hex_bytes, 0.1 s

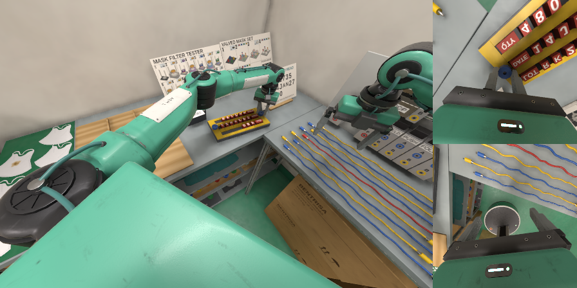R 371 332 291, 0 100 0, 87 0 -49, 110. L 248 510 639, -1 100 -1, -90 0 44, 29. Base. Head 29 51. Camera 564, 0 78 63, 100 0 0

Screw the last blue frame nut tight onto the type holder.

7FE7FC7FE8008008000008007FF8007F58058149A2800800800800800
